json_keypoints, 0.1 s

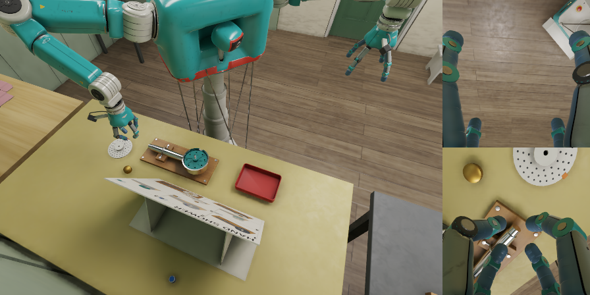R 204 -438 129, 0 0 -100, -55 83 0, 33, tips 0 -23 123, 23 0 123, 0 23 123, -23 0 123. L 466 345 326, 0 0 -100, 0 -100 0, 126, tips 0 73 123, 73 0 123, 0 -73 123, -73 0 123. Base. Camera 860 -362 792, -54 24 -81, 44 90 -2
{"right": {"points": [204.0, -438.4, 248.6, 219.0, -460.2, 128.6, 189.7, -416.1, 128.6], "thumb": [0.0, -23.2, 123.3], "index": [22.6, 0.0, 123.3], "middle": [0.0, 23.2, 123.4], "ring": [-22.9, 0.0, 123.1]}, "left": {"points": [466.4, 344.6, 446.5, 466.3, 271.6, 326.5, 466.4, 417.7, 326.5], "thumb": [0.0, 72.7, 123.1], "index": [72.8, 0.0, 123.1], "middle": [0.0, -72.8, 123.1], "ring": [-72.8, 0.0, 123.1]}, "base": [0.0, 0.0, 0.000]}

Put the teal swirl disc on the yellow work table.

{"right": {"points": [234.4, -405.5, 249.1, 249.6, -427.3, 129.1, 220.2, -383.1, 129.1], "thumb": [0.0, -23.7, 123.3], "index": [23.0, 0.0, 123.6], "middle": [0.0, 23.4, 123.7], "ring": [-23.0, 0.0, 123.2]}, "left": {"points": [467.0, 344.9, 445.8, 466.9, 271.8, 325.8, 466.9, 417.9, 325.8]}}
